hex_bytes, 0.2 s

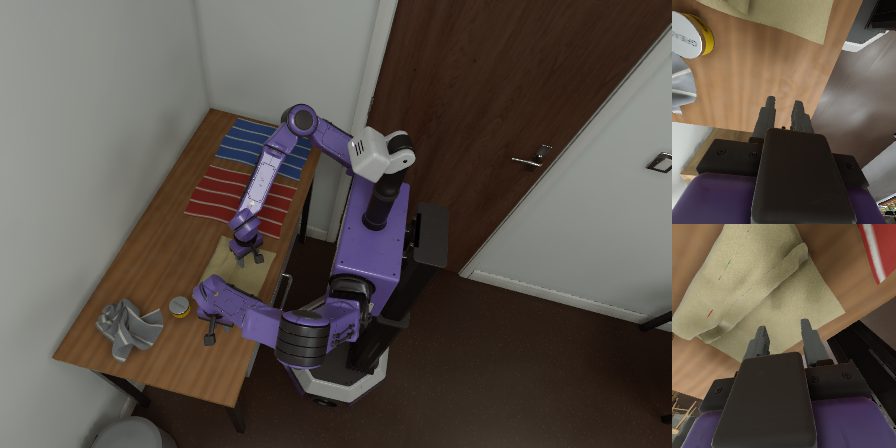R -130 1180 650, 0 100 -1, 72 0 69, 47. L -170 1131 403, 0 100 -1, 98 0 -21, 26. Base. Camera 1365, 11 82 56, 99 -14 0

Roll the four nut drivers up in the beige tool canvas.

7FA86F7FC80780598B8BB8DB83785D7F980B800BA5800800800
